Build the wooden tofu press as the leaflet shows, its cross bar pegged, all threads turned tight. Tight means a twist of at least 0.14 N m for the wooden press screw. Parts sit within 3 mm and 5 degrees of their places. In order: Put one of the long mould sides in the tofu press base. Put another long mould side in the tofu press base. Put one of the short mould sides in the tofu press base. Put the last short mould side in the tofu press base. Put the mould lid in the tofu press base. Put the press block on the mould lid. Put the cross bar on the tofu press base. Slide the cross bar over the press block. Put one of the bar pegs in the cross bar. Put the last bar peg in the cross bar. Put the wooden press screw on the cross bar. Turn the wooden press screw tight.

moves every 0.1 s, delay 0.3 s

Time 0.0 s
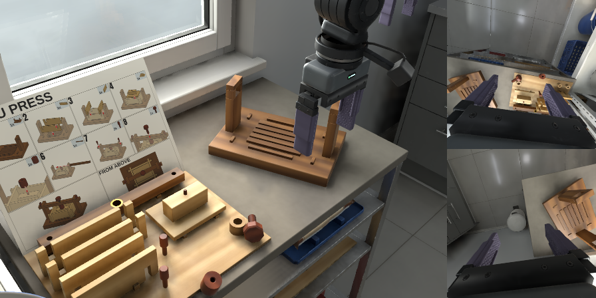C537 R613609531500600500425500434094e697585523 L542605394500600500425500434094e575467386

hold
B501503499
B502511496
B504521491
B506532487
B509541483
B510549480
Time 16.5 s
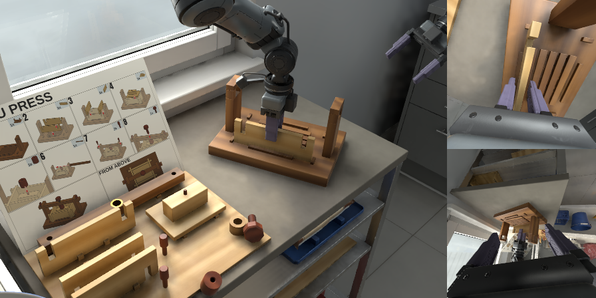C537 R622642527429566478552529420094e715565491 L536670488500600500540500592034e493563438

L499491500
L498481499
L492472495500498500500
L484469488500495500500
L473478479499491500500
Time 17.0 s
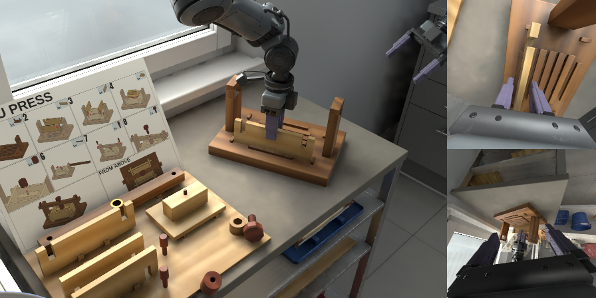C537 R622642527429566478552529420094e715565491 L536666488500600500540500592034e491562438

L465489473499489500500
L461496469500487500500
L460498468500486500500
L459500468500487500500
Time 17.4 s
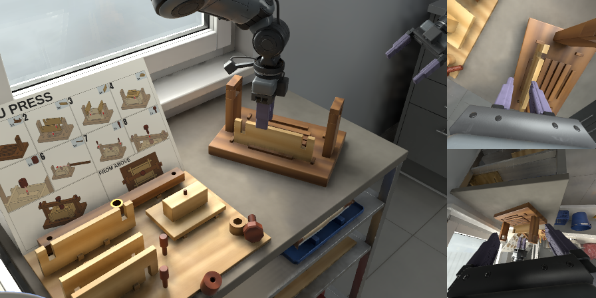C537 R622642527428566478552530420094e715565491 L527657481500600500531500595034e484557431

L459500469500487500500
L459500468500487500500
L459499469500487500500
L460499469500487500500
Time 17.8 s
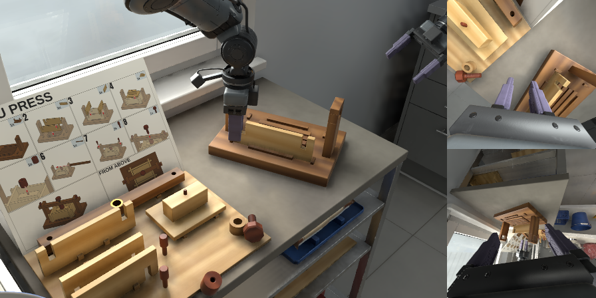C537 R622642527428566478552529420094e715565491 L509656467500600500511500599034e476549414

L459500469500486500500
L459500468500486500500
L459499468500487500500
L459500469500487500500
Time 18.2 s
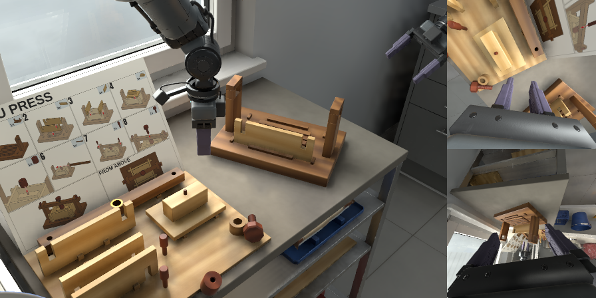C537 R622642527428566478552529420094e715565491 L491656453500600500490500600034e473539399

L460500469500487500500
L460499468500487500500
L459499468500487500500
L459500469500487500500
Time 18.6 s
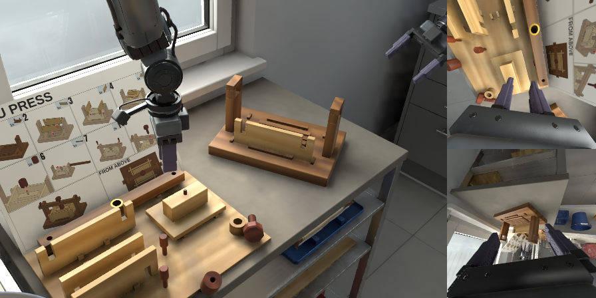C537 R622642527428566478552529420094e715565491 L472656438500600500470500595034e472531390

L460500469500486500500
L460499469500486500500
L460501469500487501500
L466510474500490501500e500507505
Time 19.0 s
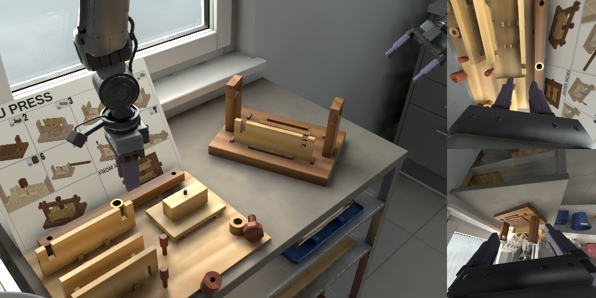C537 R622642527429566478552529420094e715565491 L452655422500600500448501586034e472525384

L476519481500492500500e500515512
L486522491500495500500e502520512
L495520496
L500512498
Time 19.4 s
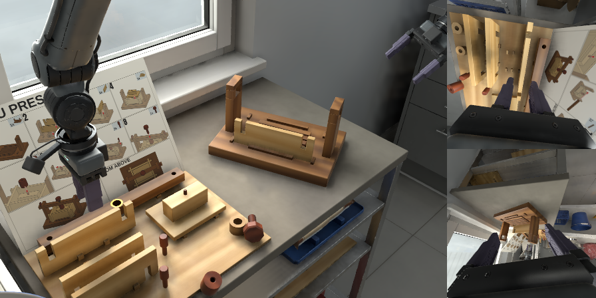C537 R622642527428566478552529420094e715565491 L438658411500600500436500577034e472526385

hold
hold
L500500501
hold
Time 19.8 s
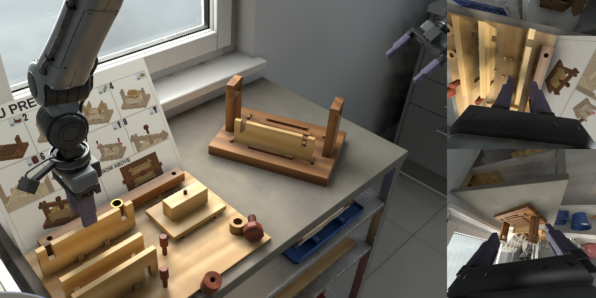C537 R622642527429566478552529420094e715565491 L436665410500600500434500575034e473533389

hold
hold
L500506501
L500513501501500500500
L501518501
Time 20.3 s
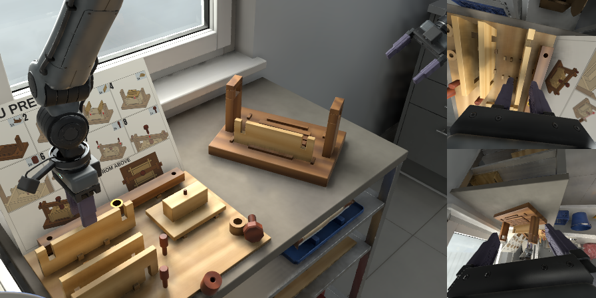C537 R622642527429566478552529420094e715565491 L436665410500600500434500575034e473533389

L500520500
L500518500
L500514499
L500508499
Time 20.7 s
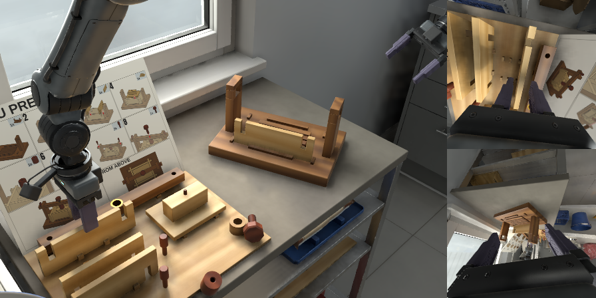C537 R622642527429566478552529420094e715565491 L436670410500600500434500575034e474538391

hold
hold
hold
L500500501500500500466
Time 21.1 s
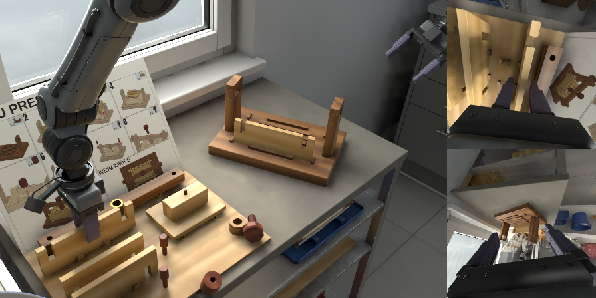C537 R622642527429566478552529420094e715565491 L436676410500600500434500575034e476544395

hold
L500500500
hold
hold
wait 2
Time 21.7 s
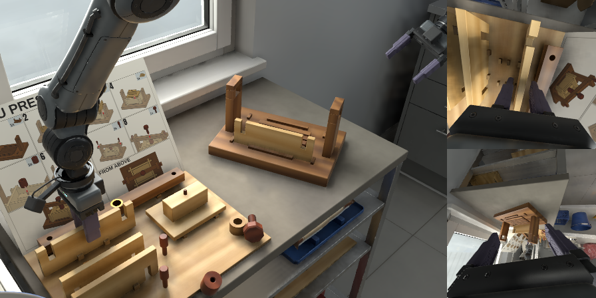C537 R622642527429566478552529420094e715565491 L436676410500600500434500575023e476544395

hold
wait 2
L500490500
L500478500
L498463499
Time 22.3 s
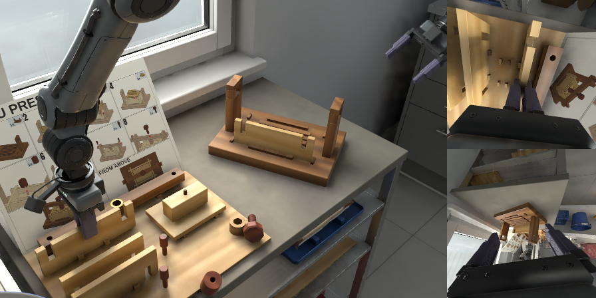C537 R622642527429566478552529420094e715565491 L436676410500600500434500575011e476544395

L500452501500500500500
L504448504500501500500
L510450509500503500500
L519457518501505500500
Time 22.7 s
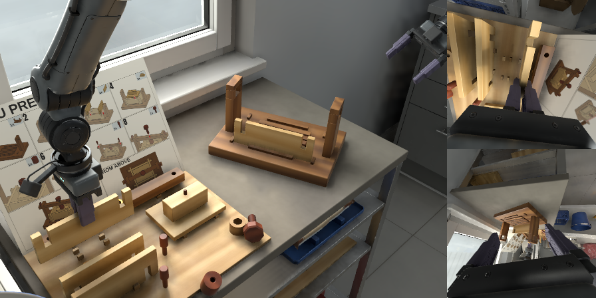C537 R622642527428566478552529420094e715565491 L436661410499600500434499575011e472529386

L528467525501508500500
L534479532501510500500
L537489535501511500500
L539494536500511500500
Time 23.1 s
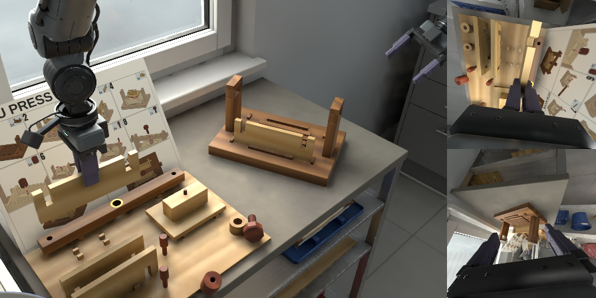C537 R622642527428566478552529420094e715565491 L442643416498600501438498579011e472516380

L539495537501511500500
L539495537501512501500
L539496535501512501500
L539496536501511500500
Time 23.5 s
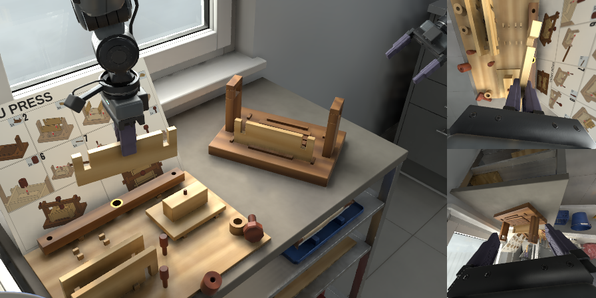C537 R622642527429566478552529420094e715565491 L461638434498600503454497589011e472515380

L539495536501511501500
L538495537501511501500e497520524
L539496537501511501500e497520529
L539495537501511501500e500524531
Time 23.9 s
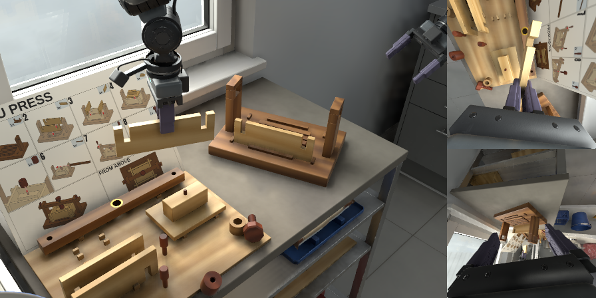C537 R622642527429566478552529420094e715565491 L476636448497600504469495595011e471521385

L539496535500512500500e502525533
L539496535500512500500
L538495536501511501500
L539495536501511501500
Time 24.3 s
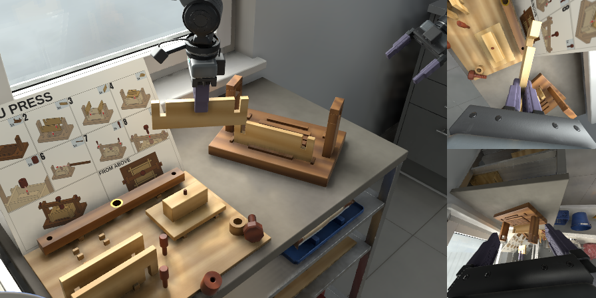C537 R622642527429566478552529420094e715565491 L494634464497600506486493599011e470530397

L539496536501511501500
L539496537501511501500e510510552
L540495537501511501500e509497559
L539494537501511501500e512490561
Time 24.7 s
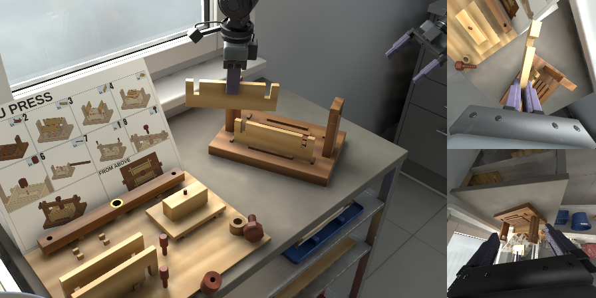C537 R622642527429566478552529420094e715565491 L513632482496600508506492599011e474544419

L539495535501512501500e516487559
L538495535501512501500e521487556
L538497535501511500500e525490550
L535506532500510500500e528499540
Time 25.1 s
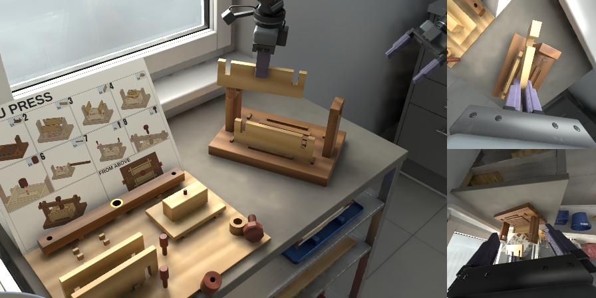C537 R622642527429566478552529420094e715565491 L531630499496599510524491597011e480540446

L530516527501508501500e528508529
L520526517501505501500
L509534508501503500500e515521502
L502537502e510523494
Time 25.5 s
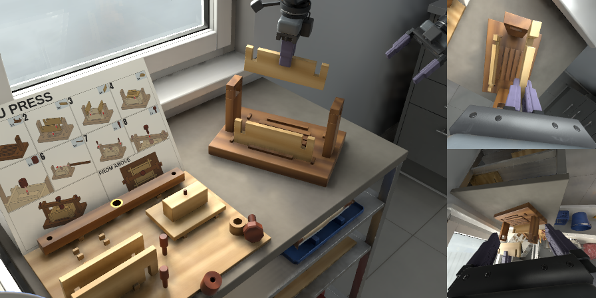C537 R622642527429566478552529420094e715565491 L544632512497599511537491592011e488538462

L500537500
L499536500
L499535499500500500500
L500530499
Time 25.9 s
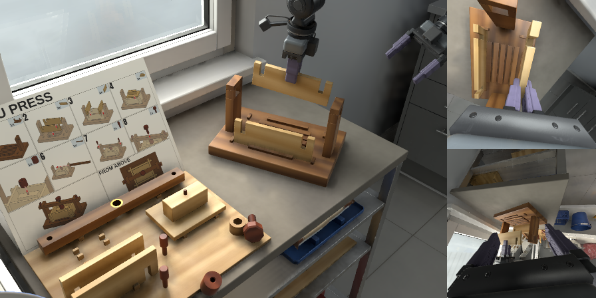C537 R622642527429566478552529420094e715565491 L548649515497599512541490591011e498548465

L500523499
L500512500
L499503500
hold
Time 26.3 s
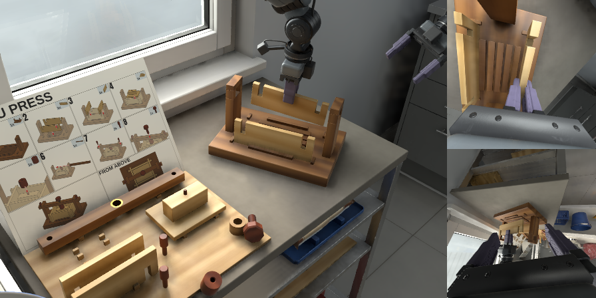C537 R622642527429566478552529420094e715565491 L549662515497599512541490591011e502554464

hold
hold
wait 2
L500505500
L501510499
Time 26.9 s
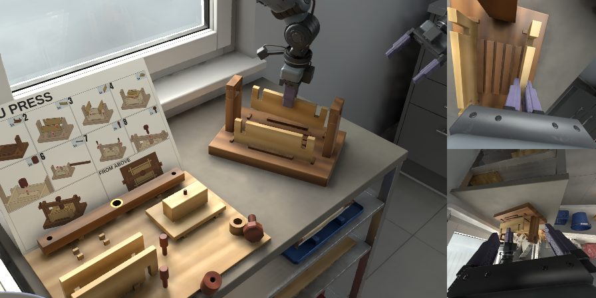C537 R622642527429566478552529420094e715565491 L548663515497599512541490591011e503555464

L501510499
L500507499
L501503497
L502501495
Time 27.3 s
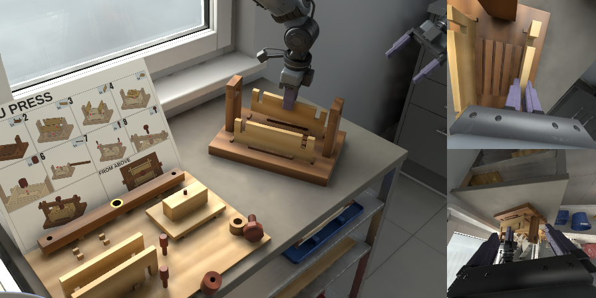C537 R622642527429566478552529420094e715565491 L548666515497599512541490591011e504556464

L501502498496500500500
L501505502492500500500
L501506503492500500500
L500504503494500499500
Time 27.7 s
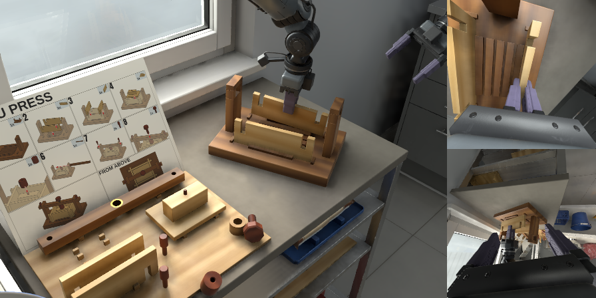C537 R622642527429566478552529420094e715565491 L549667514497599512541490591011e504557463

L499503502497500498500
L499503501499500498500
L499502501
L499501501500500499500
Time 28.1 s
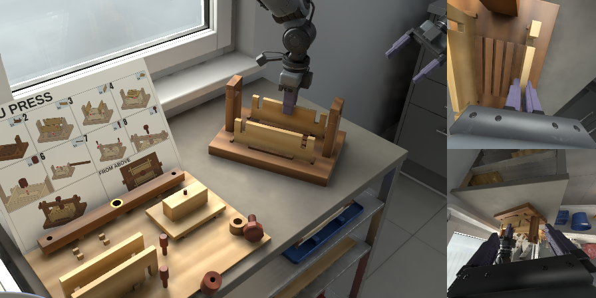C537 R622642527429566478552529420094e715565491 L549669516498600501541500591011e510557467

hold
hold
L500500500500500500523
hold
